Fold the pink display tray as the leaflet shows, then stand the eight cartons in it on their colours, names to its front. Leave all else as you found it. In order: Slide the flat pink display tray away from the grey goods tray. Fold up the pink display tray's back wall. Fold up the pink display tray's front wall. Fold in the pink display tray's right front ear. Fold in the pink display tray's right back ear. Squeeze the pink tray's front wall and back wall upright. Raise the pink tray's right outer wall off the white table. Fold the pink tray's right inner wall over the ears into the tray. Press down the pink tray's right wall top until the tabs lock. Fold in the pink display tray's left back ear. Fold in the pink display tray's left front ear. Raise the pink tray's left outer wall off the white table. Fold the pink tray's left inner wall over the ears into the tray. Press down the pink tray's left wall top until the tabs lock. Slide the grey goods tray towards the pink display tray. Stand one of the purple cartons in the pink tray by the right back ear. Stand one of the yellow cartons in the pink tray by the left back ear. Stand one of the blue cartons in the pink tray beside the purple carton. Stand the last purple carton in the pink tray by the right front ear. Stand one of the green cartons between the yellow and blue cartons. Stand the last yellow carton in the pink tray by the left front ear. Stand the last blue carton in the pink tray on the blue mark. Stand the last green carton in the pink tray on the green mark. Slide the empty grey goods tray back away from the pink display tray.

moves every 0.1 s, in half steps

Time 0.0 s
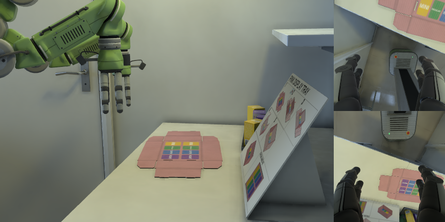C513 R462553512500600500487500599126t518426647i518574647m482574647r482426647e395518486 L458567603500600500513500401126t518574647i518426647m482426647r482574647e386525585

R498500499 L498498499
Le502506501
R498498499 Le506520502
Le508526503
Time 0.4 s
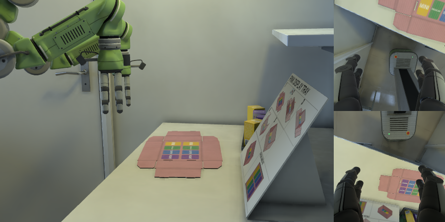C513 R462553512500600500487500599126t518426647i518574647m482574647r482426647e395518486 L458567603500600500513500401126t518574647i518426647m482426647r482574647e387527585

Le508524503
hold
L498500499
hold
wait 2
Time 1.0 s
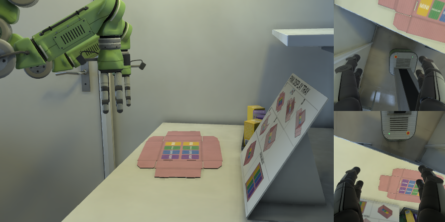C513 R462553512500600500487500599126t518426647i518574647m482574647r482426647e395518486 L458567603500600500513500401126t518574647i518426647m482426647r482574647e388530585

B498502494
B492508481
B486515464
B480520449
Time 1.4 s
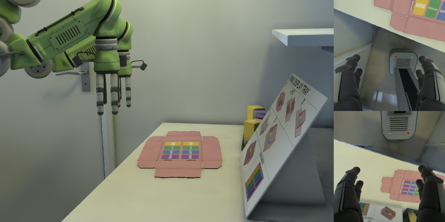C513 R459553508500600500492500600126t518426647i518574647m482574647r482426647e389518487 L459567599500600500508500400126t518574647i518426647m482426647r482574647e387530587

B476524439
B474527434
B475527434
B478524440
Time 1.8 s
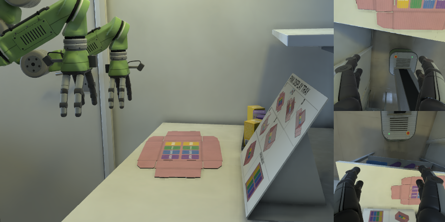C513 R439552502500600500511500599126t518426647i518574647m482574647r482426647e369518494 L457566592500600500489500401126t518574647i518426647m482426647r482574647e385530592

B482519451
B488514466
B494507483
hold
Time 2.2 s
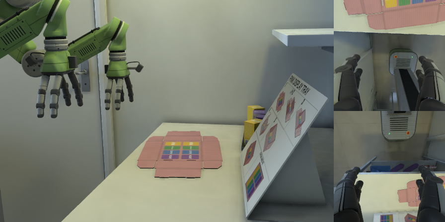C513 R430552501500600500522500598126t518426647i518574647m482574647r482426647e358518500 L457567588500600500478500403126t518574647i518426647m482426647r482574647e386530595

hold
hold
hold
hold
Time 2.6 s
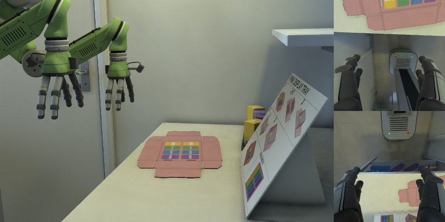C513 R430553499500600500522500598126t518426647i518574647m482574647r482426647e358518499 L458567586500600500478500402126t518574647i518426647m482426647r482574647e386530595

hold
hold
hold
hold
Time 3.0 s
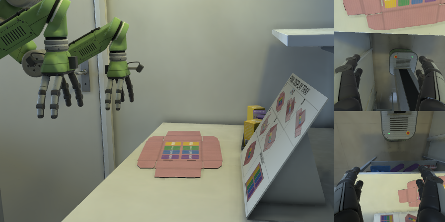C513 R430553500500600500522500598126t518426647i518574647m482574647r482426647e358518500 L457567587500600500478500402126t518574647i518426647m482426647r482574647e386530595

R522508500500486500500t500504500i500496500m500496500r500504500 L516498498
R546518503500468500500t500509500i500491500m500491500r500509500 L534500495e532490495
R576530505500450500500t500512500i500489500m500489500r500512500 L552508495500498500500e546486495
R596542504500438500500t500510500i500489500m500489500r500511500 L566516495500494500500e556486495
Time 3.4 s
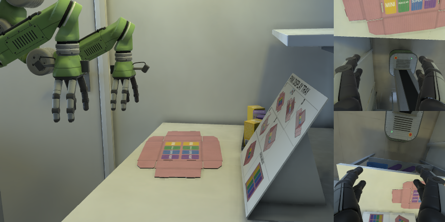C513 R439556501499600500501500600115t518435647i518565647m482565647r482435647e367520500 L464567586500600500478500402126t518574647i518426647m482426647r482574647e392529594

R610546504502430500500t500507500i500489500m500489500r500511500e554512501 L578528497500488500500e564490495
R614546504502428500500t500506500i500489500m500489500r500511500 L584540497500482498500e568494495
R618546506502426500500t500505500i500489500m500489500r500511500 L584546499500486496500
R616548506502426500500t500506500i500496500m500496500r500504500 L584546501500492496500
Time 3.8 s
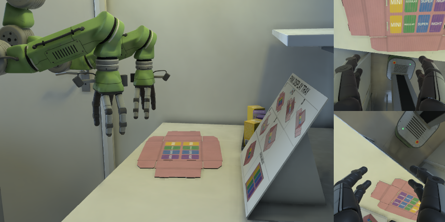C513 R464567502497600501450498586093t518444647i518552647m482552647r482448647e390519500 L482576585499600500488500401126t518574647i518426647m482426647r482574647e407527593

R614548506502426498500t500507500i500496500m500496500r500504500 L584546501500494498500
R612550510502426496500i500500499m500500499r500500499 L580546499500496498500
R604554514504430496500t500505500i500486499m500486499r500514499 L568542499500496496500
R592554514504434496500t500498500i500499500m500499500r500501500 L556536499
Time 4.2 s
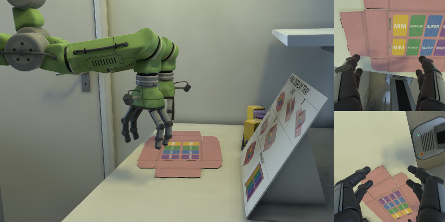C513 R488579504495600501413495549081t518451647i518548646m482548646r482453646e413514501 L499586585499600500492500400126t518574647i518426647m482426647r482574647e423526592

R566544515502450496500t500501500i500498500m500498500r500502500 L538530499
R540530515502466496500t500502499i500504500m500504500r500495500 L522520498500498498500
R516516510502482496500i500502500m500502500 L506510498
Rt500502500
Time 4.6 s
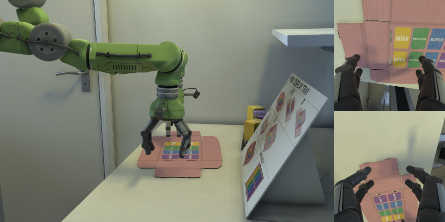C513 R499586507495600501403495523078t518453646i518546647m482546647r482453647e425509503 L506591585499600500493500400126t518574647i518426647m482426647r482574647e428525592

L496498500
hold
hold
hold
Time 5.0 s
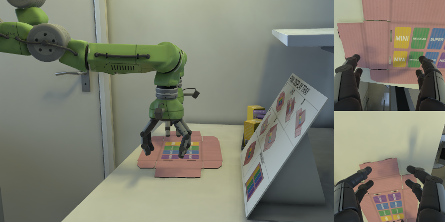C513 R499586507496600501403496523078t518453647i518547647m482547647r482453646e424510502 L505591585500600500493500400126t518574647i518426647m482426647r482574647e428525592

hold
hold
R494496498 L494496498
hold
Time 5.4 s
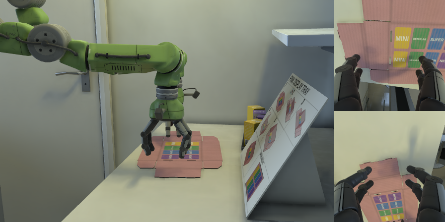C513 R499586507497600501403496523078t518453647i518547647m482547647r482453646e424510502 L505591585500600500493500400126t518574647i518426647m482426647r482574647e428525592

hold
hold
hold
Rt500505500i500495500m500495500r500506500e506486500 L498516498e504492498
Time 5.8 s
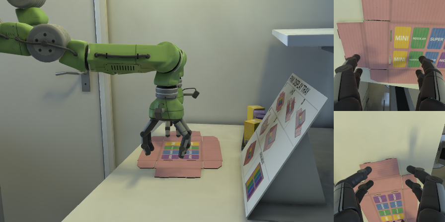C513 R499586506497600501403496523078t518453647i518547647m482547647r482453646e424510502 L505591585500600500493500400126t518574647i518426647m482426647r482574647e428525592

Rt500511500i500489500m500489500r500512500 L498532496e506496498
Rt500511500i500488500m500488500r500512500e504492500 L496540496500502500500e506506498
Rt500511500i500488500m500488500r500512500 L496538496
Rt500504499i500494499m500494499r500506499 L496532498
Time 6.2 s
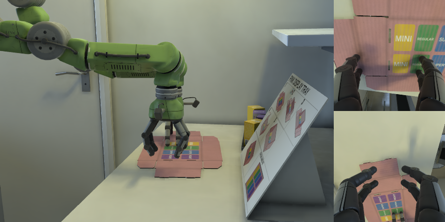C513 R498586506496600501403496523055t518465647i518536647m482536647r482464646e424508502 L505599585499600500492500400126t518574647i518426647m482426647r482574647e429526591

Rt500515496i500478495m500478495r500522495 L496524496
Rt500503500i500497500m500497500r500503500 L480516482500502498500
Rt500511498i500486497m500486497r500514497 L459516467500504500500
Rt500496502i500507502m500507502r500493502 L441516449502506502500
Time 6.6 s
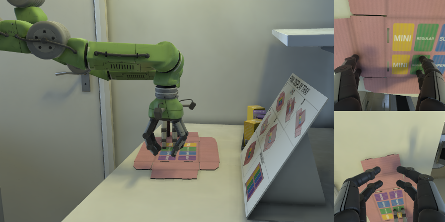C513 R498586507497600501403496523031t518475645i518522645m482522645r482478644e425508502 L501600580501600499490500400126t519574646i518424646m482424646r482575646e426528590

L427514437502508502500i500503501m500503501
R496498498 L419514433502510502500
Rr500496501 L419514433502512502500i500504502m500504502
L421514435502512504500i500504502m500505502r500498501
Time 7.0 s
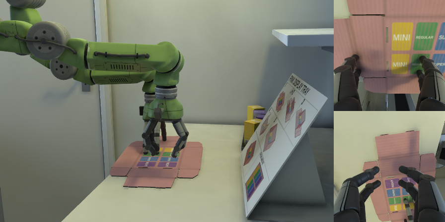C513 R498586506496600501403496523043t518470647i518529646m482529646r482471646e424508502 L487600566502600499483500401126t519575646i518424646m482423645r482575646e413532587

L421514435502510504500i500505502
L423514435502510504500m500506502r500497501
L427514437502510502500t499498501i500506503m500506503
L437514449502508502500i500506502m500507503
